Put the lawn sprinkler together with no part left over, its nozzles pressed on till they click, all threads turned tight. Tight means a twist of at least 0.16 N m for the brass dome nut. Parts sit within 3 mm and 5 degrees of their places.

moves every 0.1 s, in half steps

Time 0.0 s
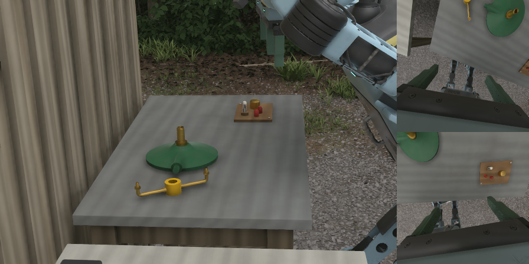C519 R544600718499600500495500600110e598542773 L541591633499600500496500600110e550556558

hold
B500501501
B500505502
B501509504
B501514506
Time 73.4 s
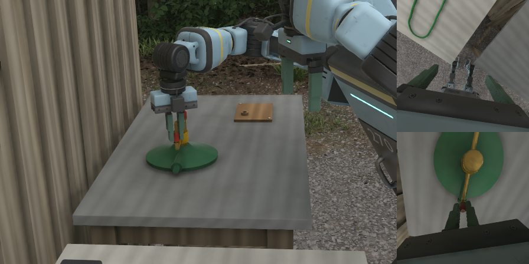C519 R478647653500600502595500531015e534593705 L543591550499600500473499596110e570557479

R500530500
R500532500e500500498
R500528500e500498500
R500524500
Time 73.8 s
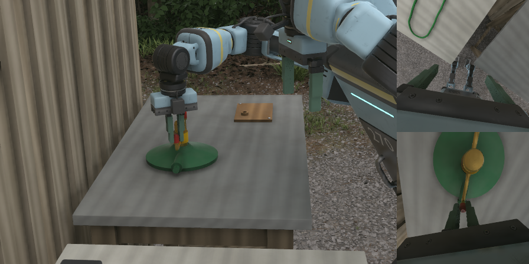C519 R478648653499600502595500531015e534592705 L544591550499600500473499596110e570556479

R500512500498500498500
R500500500496500498500
R500492500494500499500
R500486502492500501500
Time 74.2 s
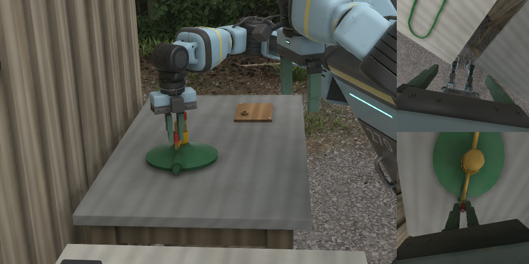C519 R478647653500600499595500531015e534592705 L543591550499600500473499596110e570556479

R502486502
hold
hold
R500500500
hold
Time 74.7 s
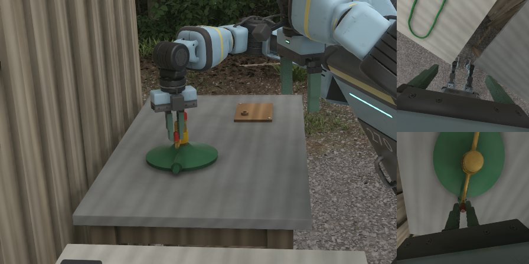C519 R478647653500600498595501531015e535592706 L543591550499600500473499596110e570556479

hold
hold
R500500500500500500535
hold
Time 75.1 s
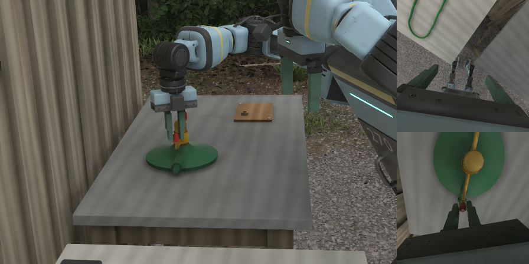C519 R478647653500600498595501531026e535592706 L543591550499600500473499596110e570556479

hold
hold
hold
hold
R502490500
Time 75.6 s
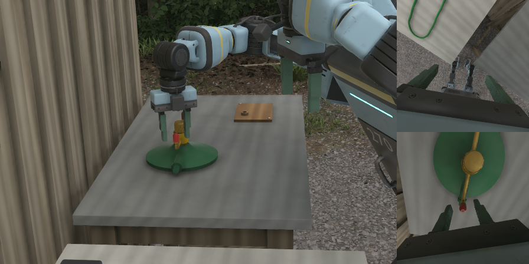C519 R478647653500600498595501531050e535592706 L543591550499600500473499596110e570556479

R502466500
R504438498
R513416493
R525406488
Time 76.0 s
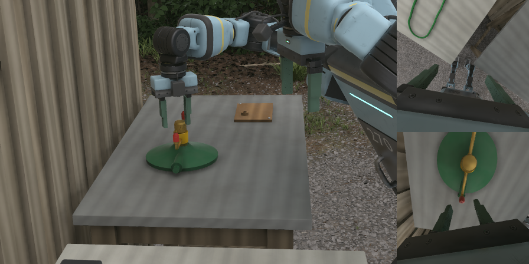C519 R479634653499600497595501530050e536588706 L543591550499600500473500596110e570556479

R540418484e506480501
R542440482e504488500
R533462487
R519478492
